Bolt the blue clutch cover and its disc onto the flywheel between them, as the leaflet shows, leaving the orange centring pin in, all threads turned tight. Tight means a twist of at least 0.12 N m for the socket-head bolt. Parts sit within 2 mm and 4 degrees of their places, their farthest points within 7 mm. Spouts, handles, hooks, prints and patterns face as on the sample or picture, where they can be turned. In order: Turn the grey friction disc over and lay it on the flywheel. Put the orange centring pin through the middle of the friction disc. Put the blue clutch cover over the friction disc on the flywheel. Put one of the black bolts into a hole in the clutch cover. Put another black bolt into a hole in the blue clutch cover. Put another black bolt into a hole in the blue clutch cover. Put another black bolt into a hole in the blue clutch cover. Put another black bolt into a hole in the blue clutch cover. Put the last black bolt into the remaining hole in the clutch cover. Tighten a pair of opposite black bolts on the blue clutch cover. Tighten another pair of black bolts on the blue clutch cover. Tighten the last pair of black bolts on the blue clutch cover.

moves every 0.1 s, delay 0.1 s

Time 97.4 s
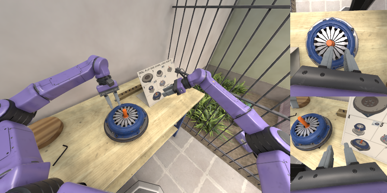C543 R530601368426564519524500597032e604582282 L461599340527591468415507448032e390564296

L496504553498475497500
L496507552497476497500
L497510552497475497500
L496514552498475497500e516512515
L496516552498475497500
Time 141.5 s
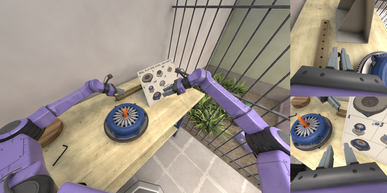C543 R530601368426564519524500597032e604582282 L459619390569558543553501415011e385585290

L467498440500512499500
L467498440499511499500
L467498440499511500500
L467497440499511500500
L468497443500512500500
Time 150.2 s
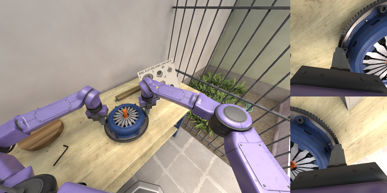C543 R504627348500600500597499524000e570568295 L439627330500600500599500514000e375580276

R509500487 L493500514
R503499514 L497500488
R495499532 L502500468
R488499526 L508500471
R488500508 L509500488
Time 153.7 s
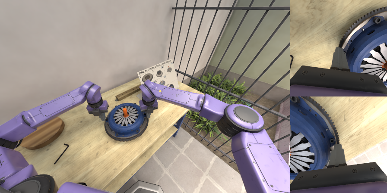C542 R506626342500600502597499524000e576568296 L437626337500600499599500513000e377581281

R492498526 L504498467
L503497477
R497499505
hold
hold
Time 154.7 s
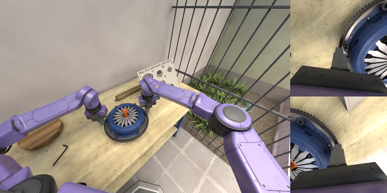C543 R504626349500600500597500524000e568568296 L438626329500600500599500514000e375579275

R512501475499479500500 L489501530502479500500e505508509
R510502495498476500500 L485501523504476501500
R500504522498476499500 L490501510506474501500
R486505535498477499500 L499502500506475501500
R480502522499482500500 L512502484502481500500
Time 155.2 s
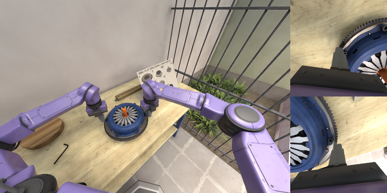C542 R507626345500600501587500550000e574567296 L436626335500600499592500540000e375581279

R485497501501488500500 L515497487501487501500
R491497488 L511496498
R492497483 L508497507
R494497479 L505497511
R496498476497498503500 L502497514
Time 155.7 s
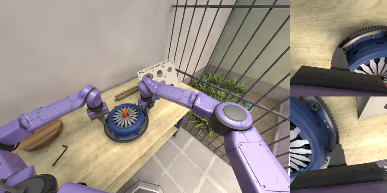C543 R504627349503600502578497563000e568566294 L439627330498600498582503557000e376581277

L501497515
R495498475 L501497515505501498500
R494498477
R495499482 L502497514
hold
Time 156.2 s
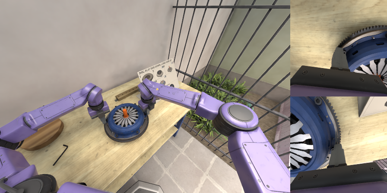C543 R504627348502600506578495563000e571566295 L439627331499600495583504556000e377582280

L502497514
R495500485494503501500 L502497514506504499500
R495500483494511501500 L502497513506512499500
R494500482495518502500 L502497513506520498500
R493500481495522502500 L502497513506524498500
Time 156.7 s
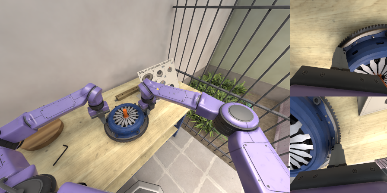C543 R504627347501600505580496559000e571566295 L439627331499600494586504552000e377582280

R492500481495524502500 L503497513506525498500
R491500481494524502500 L504497513507526498500
R491500482494524502500 L504497513506526498500
R490499482494524503500 L505497513506527497500
R489499482494524503500 L506497513506526497500
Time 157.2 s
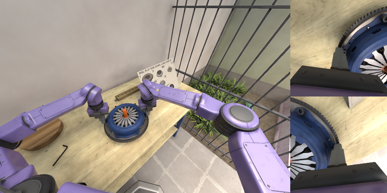C543 R504627346502600505596496527000e572567295 L439627331498600495598503519000e377581279

R488499483495524503500 L507498512506526497500
R487499483495523504500 L508498512506526497500
R486499484495523504500 L510498511505527497500
R486499485495519504500 L510498510504523496500
L510498509504515496500
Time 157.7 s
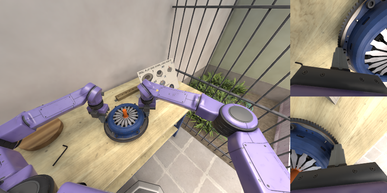C543 R504627345503600504599497490000e572568295 L438627333497600496598503483000e377580279

R486499486
hold
hold
hold
R495499492 L504498504
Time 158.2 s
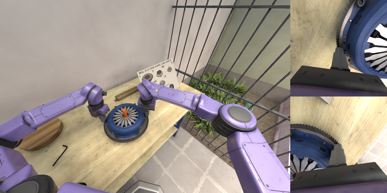C543 R504627344504600503598497479000e571568295 L438627334497600498596502471000e377580280

R502497495 L499497503
R504489496 L498489503
R504481499 L499481502
R500477498499495502500 L499480502501501498500
R495478494499489501500 L501483503500503499500e502501503
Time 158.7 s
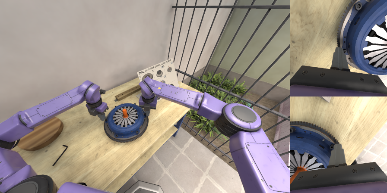C543 R505623343501600500598499481000e573567295 L437623335500600500595500470000e376579279

R488479488500483501500 L501486507500506500500
R482481481500478500500 L503488510500508500500
R477484477500476500500 L504489514500508500500
R475487474500475500500 L505491516500508500500
R474490474500475500500 L505493517500508500500
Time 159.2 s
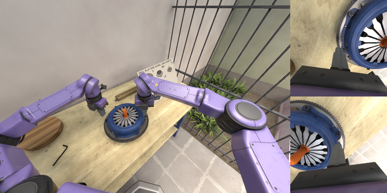C543 R499615337500600500600500508000e571562294 L438617339500600500592500461000e378580282

R474493473500475500500 L505496518500509500500
R473496473499475500500 L506497519500509500500
R473497472499475500500 L506498519500509500500
R473499472500475500500 L506500518501508500500
R473500473500475500500 L505501518501508500500
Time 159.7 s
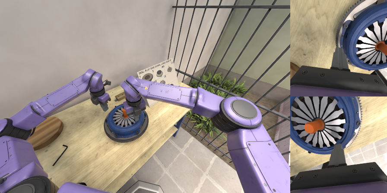C543 R487612325500600500590500544000e566559294 L441616346500600500587500450000e382580288

R473502473500475500500 L505503518501508500500
R473504473500476500500 L506503518500509500500
R474506473500475500500 L506505519500509500500
R474508473499475500500 L506506518500509500500
R474510473499475501500 L505508517501509500500
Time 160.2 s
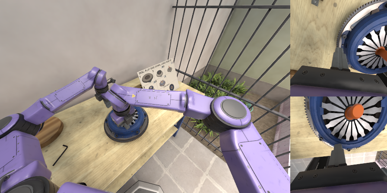C543 R476614314501600500568499573000e558558293 L443617354500600500580500439000e387580294

R475513475500476501500 L504509516501508500500
R478516477500477501500 L504511513500508500500
R481519481500478500500 L503512511500507500500
R486519486500480500500 L503511508500506500500
R491518491500484500500 L502510505501505500500e503508502
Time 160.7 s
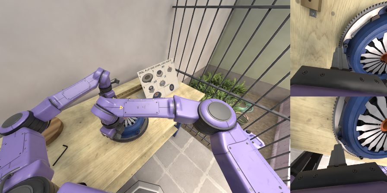C543 R466620304500600500539500592000e550560293 L445621360500600500572500430000e390581298

R496517495500490500500 L501512502
R499516498 L501514501
R500511499 L500511500
R500506500
hold
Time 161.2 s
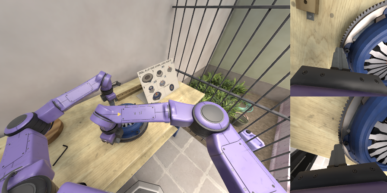C543 R465626302501600500528500596000e548563293 L445626361500600500569500428000e391584298

hold
hold
R504499506 L505500495
R505498511 L511500494
R490498516 L521499504
R473499514 L528499518
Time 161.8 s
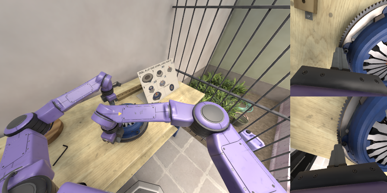C543 R466627304500600500528500596000e548564293 L446627360500600501570500428000e391584298

R472500508 L522499521
R486499498 L508499514
R513499490 L489498495
R530499487 L476499478
R528499495 L481499475
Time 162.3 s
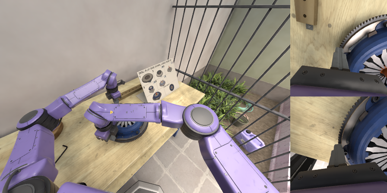C543 R459627305501600500528500596000e541564291 L450627365500600500569500428000e395584302

R515499505 L498500484
R491500513 L519500505499500500500
R472500514 L530501519
R471501508 L523501522
R484500498501500501500 L508500514
